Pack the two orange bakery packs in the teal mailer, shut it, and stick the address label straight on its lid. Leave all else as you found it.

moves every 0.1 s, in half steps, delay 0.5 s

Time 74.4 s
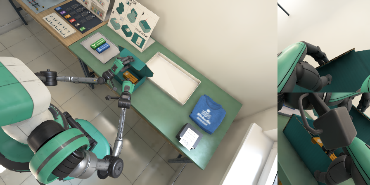C564 R499730374506589545511454588037t515521625i524573625m506573625r490540566l478539560e486716249 L507695399580521557486598484037t515475624i524424625m507422625r490458560l478460555e380712371

L499506501i500506500m500515498l500500501
R503498500 L496494496496500504500i501505500m500515498
R507496499 L495482494494500505500i501504500m500513498
R513488496 L495474494493498507500m500509499
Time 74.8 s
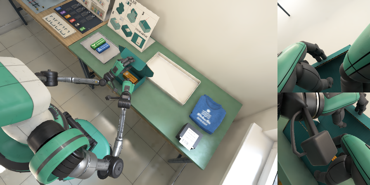C564 R499730374506589545511454588037t515521625i524573625m506573625r490540566l478539560e486716249 L508699399580519557487598485046t515478625i523419625m506415625r490459565l479461558e381712371

R520476493 L496468496491498508500
R525460486i500501500 L499462499490500509500m501503500
R531448480500500503500 L503458503488500511500m501500500
R539446478500504508500 L501458507485500511500m501498501
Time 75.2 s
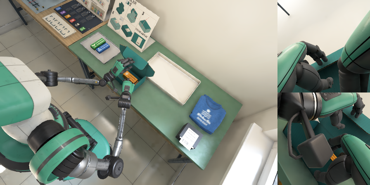C564 R500730374505589545511454588037t515521625i524572625m506573625r490540566l478539560e486715248 L507699399580522556485597483035t515478625i524426625m505429624r490459566l479461559e379712371

R554450476500510521500 L488460511480502510500m500497501
R565456477500516535500 L467466511472504511500m500497501
R573464477499522547500 L441470510467506511500m500496501e450478540
R579468483499526552500 L424478517463508509500e432472547
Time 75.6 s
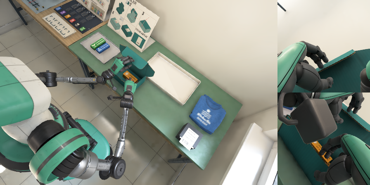C564 R504725372506589545511454588037t515521625i524572625m506573625r490540566l478539560e489713247 L506693398578529556480595478031t515478625i524428625m506435624r490459566l479461559e379713370

R583468493499526552500 L421486528457510509500e424464547
R585470507500524551500 L423498545451510512500m500499500e421452547
R587470522500524548500 L428508567447510513500e418438549
R582472531499522544500 L432516583444512513500e420426548
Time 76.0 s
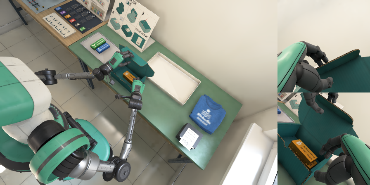C564 R516713366492589545528458587037t515521625i524573625m506573625r490540566l478539560e496708246 L501685400576546547471588462033t515478625i524428625m506431625r490459566l479461559e374710376

R572474538498520540500 L431518591443512511500e424418541
R557480540500518533500 L440518592443512511500
R539488540499514523500 L459522588446510511500
R523494538499510514500 L483526585451508509500
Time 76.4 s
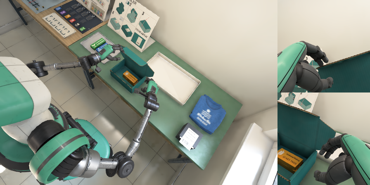C564 R534706366467581549557476579037t515521625i524573625m506573625r490540566l478539560e501704256 L485684407574563523461568439035t515478625i524428625m506428625r490459566l479461559e357700386

R514496530500506508500 L510530583456508508500
R509500519500504506500 L527530572461508508500
R504500507 L537528556471506507500
L535522536481504503500
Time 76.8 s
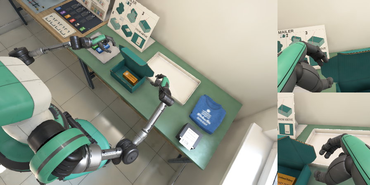C564 R548701374452569554572495570037t515521625i524573625m506573625r490540566l478539560e505697270 L472689424568572488449535421035t515478625i524428625m506428625r490459566l479461559e346684393

L529514517491502502500
L517506507
L507502502
hold
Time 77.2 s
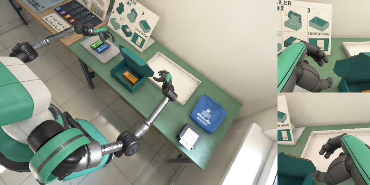C564 R551700380450566555574501567037t515521625i524573625m506573625r490540566l478539560e505695275 L474695441562569461442506419035t515478625i524428625m506428625r490459566l479461559e361683396

hold
R496498504499498499500t500503500i500498500m500498500 L506502492t500497500i500501500m500502500
R488498511497496497500t500506500i500495500m500496500 L514502485501502501500t500494500i500504500m500505500
R481498517497496497500m500496500 L521502478503504503500m500505500
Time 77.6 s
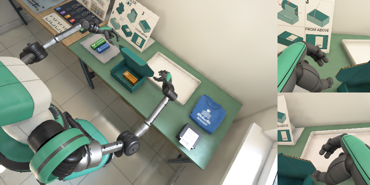C564 R551700380450566556574500567037t515521625i524573625m506573625r490540566l478539560e505695275 L479698444560567456441500420035t515478625i524428625m506428625r490459566l479461559e368682397

R476500521497494494500t500506500i500495500m500496500 L525502474504504504500t500495500i500504500m500505500
R473500524497494494500t500505500i500495500m500496500 L527504470505506503500t500495500i500504500m500505500
R475498523496494496500t500505500i500495500m500496500 L527504470505506503500i500504500m500505500
R476498519497494497500t500505500i500495500m500496500 L524502476504504504500t500496500i500504500m500505500
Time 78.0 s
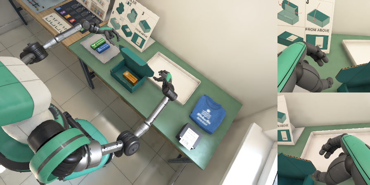C564 R550700380450567555574500567036t515521625i524572625m506572625r490540566l478539560e505695275 L480698444560567456441500419034t515477625i524428625m506429625r490459566l479461559e368683397

R481498515497496497500t500505500i500495500m500496500 L519502480503502503500t500495500i500504500m500505500
R490498509499498499500t500505500i500495500m500496500 L511500488i500504500m500505500
Rt500505500i500495500m500496500 Lt499495500i500504500m500505500
Rt499505500i500495500m500496500 L500498500t499495500i500504500m500505500
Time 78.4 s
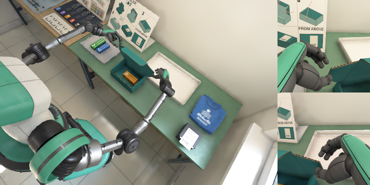C564 R546700385450570552571499570023t515528625i524566625m506567625r490540566l478539560e505694278 L485699438557570456438501421021t515471625i524433625m506435625r490459566l479461559e371683396

Rt499505500i500494500m500496500 L500500500t500495500i500504500m500506500
Ri500494500m500496500 L500500500500502500500t500495500i500505500m500505500
Rt500500499m500495500 L500500500500500500500t500499499i500505500m500500499
R497502497500506500500i499499499m500495500 L497500497500494500500i500505500
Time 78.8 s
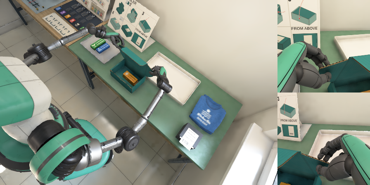C564 R542700388450572549569499572012t516534625i524560626m506562625r490540566l478539560e504693280 L489700434554572457437501423010t516465625i524438625m506442626r490459566l479461559e373683396

R495502494500516500500m500495500 L496502493500484500500t500496499i500502500m500503499
R489504488499532499500t500509498i499495499m500499499 L491504487500468500500t501486496i498504498m499509497r500500499l500500499e464502502
R484504485497546500500t501520494i498490497m500495496r500500497l501501498 L488504478499456501500t503476491i497508496m499513494r500500497l501499498
R478504485499552501500t503528488i497485494m499490493 L489506472499450501500t504470486i497511494m498517491l501500497
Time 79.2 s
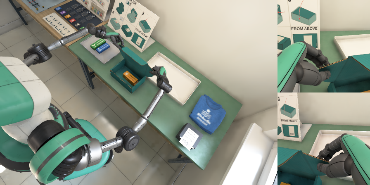C564 R542700388450572549569499572002t515539625i524554626m506557625r490540566l478539560e504693280 L489700434554572456436501423002t515461625i524443625m507446627r490459566l479461559e374683396

R475506487499554501500t503528487i496484493m499486492r500500497l501501497 L492506473500446500500r500500497l501499497
R474506492499554501500m499485492r500500497 L496506471500446500500r500500497
R475506496499554501500r500500497l500500498 L500506470499446501500i498509496m497518490r500500497l500500498
R472504501500552503500t505526488m497484491r500500497l500500498 L506504468499448501500m497519489r500500497l500500498
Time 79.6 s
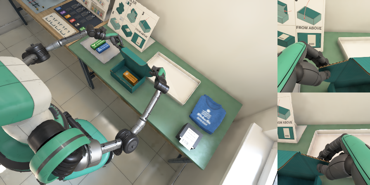C564 R541700387460572556581499559000t515539624i524552626m506554626r490540566l478539560e502699274 L488700433561572466451501413000t515460625i523447625m507446626r490459565l479461559e367684396

R469504504500548503500m495483491r500500497l500500498 L510504467500452500500
R467504508499542501500 L513506470500456500500t506473488m498520489r500499497l500499498
R468506510497538500500t506526488i492486493r500501497l500501498 L513504472499462501500e559508485
R471506513499530501500e483498534 L514502474499470501500i497512495m499517490r500499498l500499498
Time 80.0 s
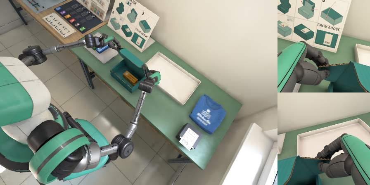C564 R537700384482572567596499528000t514541624i528550625m508556626r490540563l479540557e497705272 L485700429569571490484502401000t514458624i523448624m508445627r490459562l479460555e366687394

R472506514499520501500e500490524 L514502477499478501500
R477504516499514501500t508526488i491484493r500501499l500501498e506486519 L515502478499486501500m499515491r499499498l500499499
R478504517499508501500e505488517 L517502480499492501500
R478504520i491482491m499485491r500501499e503488516 L519502480t502472487i497515494m500514493r499499499
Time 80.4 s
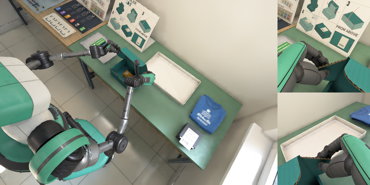C564 R532700383509571570599499488000t514542624i528550625m506556626r490540559l479540554e488709281 L486700424569571518524501403000t515458624i524446625m506446626r490459558l479460553e379693390

R479504522499500501500e505488514 L521504481499500501500
R483504518i491479489m499489493r499501499e507488510 L519504483t500473487i497515494m501513493
R488506514e507490507 L518504484
R492506512i495479491m500491495e505494506 L516504485t498474487i497516493
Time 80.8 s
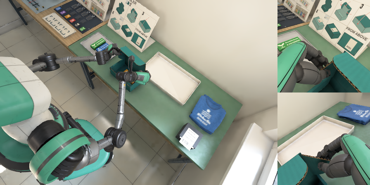C564 R529700385519570568596500473000t515542624i528551626m506555625r490541557l478541552e488708284 L488700421565571527538501408000t517459625i523445625m505448625r490458557l478459551e385693388

R491504511499496501500t504528487i493478490r500501500
hold
Rt501527488i494475489 Lt497475488
Rt501526488i494477490m500492496 Lt496476489i499517494
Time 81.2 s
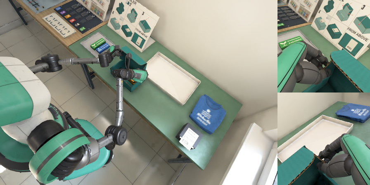C564 R526700387522570568595499470000t516540624i524555627m505552624r490542556l478542551e490705286 L490700419564571531542502409000t518458625i523443626m504448625r489458556l478458551e389693387

R491506505503494500500t500524489i494478490m500493497 L508508488499506499500t495477489i499516494
R487510501504496499500t500523490i495479491m499493497 L504512483502506496500t495479490m502512493
R483514496506496495500t499522490m499494497 L498516477505506493500t494479491i498515495m502512494
R479518492509496492500t499521491 L494520473506508492500t494480491m503511494
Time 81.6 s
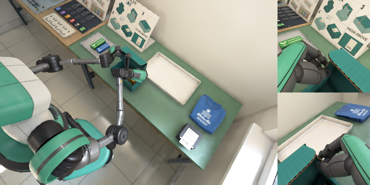C564 R525700387522571567595499469000t519541624i525556627m506552623r490543556l478542551e490705286 L490700418563571531542502409000t518458624i522442626m503448625r489458556l478458551e390693386

R479522489512496492500 L492524473508508490500t493480491
R479524489512496492500t499520491 L493526474508506490500t492481491
R481526488509496492500m500495498 L493526474508506490500m502511494
R482528489508496490500t499520492 L493528474509506492500t491481491
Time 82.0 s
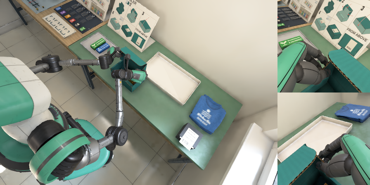C564 R524701386525568569595497469000t518541624i525556627m506552624r490543556l478542551e490707284 L489701417565568534543504410000t517458624i523441626m501449625r489458556l478458551e388694386

R484528488508496490500 L491528478509506492500
R486528488509496492500 L491526478508506490500t491481492i497516494m499511495
R491530487509496492500 L490526482508506490500
R492530488507496493500e499506466 L489526485509506492500i497517494m498511495e472506499
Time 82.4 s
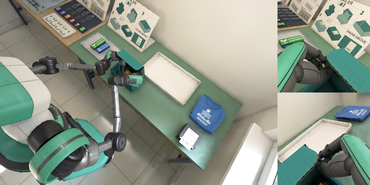C564 R521704383529559575595493469000t518541624i525556627m506552624r490543556l478542551e488711276 L486705413570560538543508410000t517458624i524441626m505447626r489458556l478458551e381699385

R493526490504496496500e503502473 L493522490506506495500
R497520494502498496500m499497498 L496516493504506496500
R499514499 L500512494t495480491i496513495
R500510500
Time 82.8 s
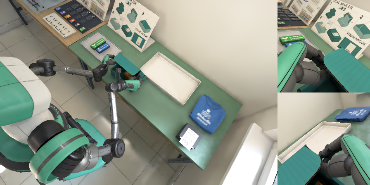C564 R519709379533551580594488469000t517540625i525555627m507552624r490543556l478542551e487714268 L483709410575552542543512410000t515459625i525442626m508446627r489458556l478458551e376702383

Li496515494
hold
Rt498521491i494479491m500498500 L500500500500500500500
hold
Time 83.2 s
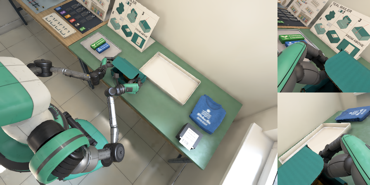C564 R518711377534546582594486469000t517540625i525555627m506551624r490543556l478542551e487715265 L481711409577546543542514410000t514460625i525443626m507447627r489458556l478458551e372703383

hold
Lt497478491m498509495
Rt498520492i495481492m501500500 Lt497482493i497512495m499507496
Rt497518493i496483492m500501500 L503502500t499492497i499505498m500503498
Rt496516494i494484493m500502501 L504506499498504504500t500501500i500499500m501500500
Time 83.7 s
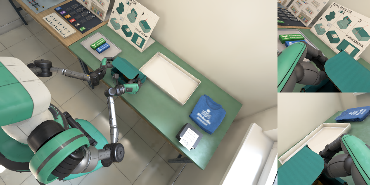C564 R518711377534546582594486469000t517540625i525555627m506551624r490543556l478542551e487715264 L481711409577546544543514411000t513461625i524444626m507447626r489458556l478458551e372703383

R500506503499496501500t496516494i492486494m499497498 Li500499500m500499500
R500506503t497514495i495486495 Lt499502500i500499500m500498500
Rt498513495m500497498 Lt499502500i500499500m500497500
Ri498486495m500498499 Lt499504500i500496500m500495500
Rt498513496m500499500 Lt501508499i500491499m500489499r500502503l500501501
Rt497513496 Lt501512499i500485498m499486499r500502506l501502505
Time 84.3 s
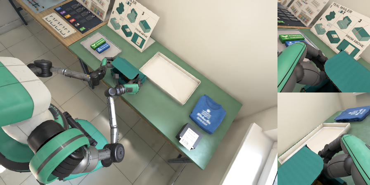C564 R518712377534547582594486469000t518539625i525555626m506552624r490543556l478542551e487715264 L481712409577546543542514410001t514461625i525443626m507447626r489458556l478458551e372703383

Ri497487495 L500500500t501516500i499483499m499484500r500501505l500501504
Li499490500m499489500r500500503l500501503
Li499498501r500500502l501502503
Rm500500499 Ll501501503
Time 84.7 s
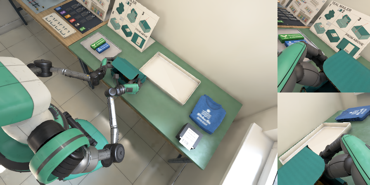C564 R518712377533546582594486470000t516538625i524554627m506551624r490543556l478542551e487715264 L481712409577547542541514410009t513465625i525439626m507442626r489458556l478458551e372703383

Lr500500502
Lr500500502
Ri497488495m500498499 Lr500500502l500500502
Lr500500502
